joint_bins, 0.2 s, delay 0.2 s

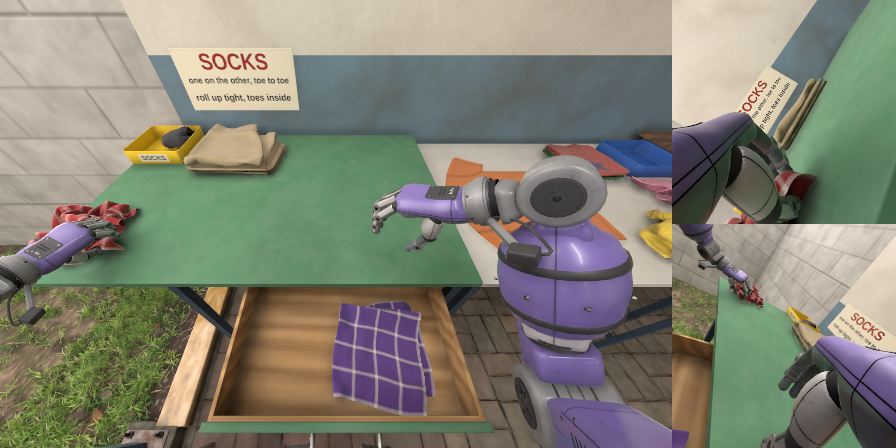R joints 47 21 0 130 64 -98 -20, 433 -108 963, 14 22 -97, 48 83 26, 51, tips 15 14 125, 21 80 125, 4 80 126, -13 81 122. L joints 61 83 -72 69 41 36 19, 512 556 844, 66 11 -75, -68 50 -53, 19, tips 15 -29 124, 21 -62 125, 4 -63 125, -13 -61 122. Torso joints 405. Base. Head 0 48. Camera 174 0 1284, 67 0 -74, 0 -100 0

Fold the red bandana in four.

128 128 128 128 128 128 128 137 128 128 128 128 128 128 128 128 128 128 128 128 127 128 128 128 129 129 127 7 128 124 128 128 130 128 128 131 128 128 131 128 128 128 128 128 128 128
